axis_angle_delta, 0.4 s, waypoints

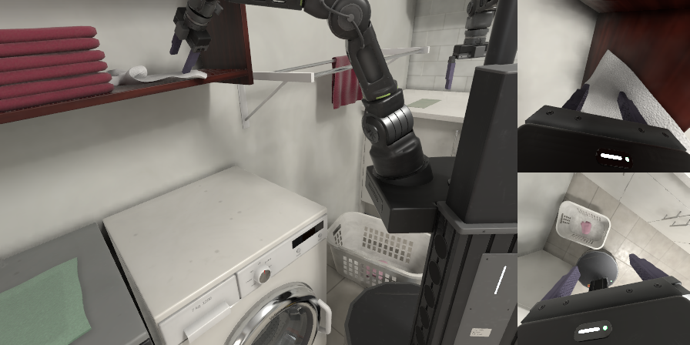R 433 -197 1144, 0 0 -100, 0 -100 0, 110. L 149 804 1348, 46 62 -64, -39 -51 -77, 64. Camera -745 458 1377, 89 14 -43, 11 -99 -10

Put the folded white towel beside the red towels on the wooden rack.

right position: 0.1 -0.1 0.0
left position: 1.1 -0.4 -0.2; rotation: -0.90 -0.20 -0.38 0.2; gripper: 6.4
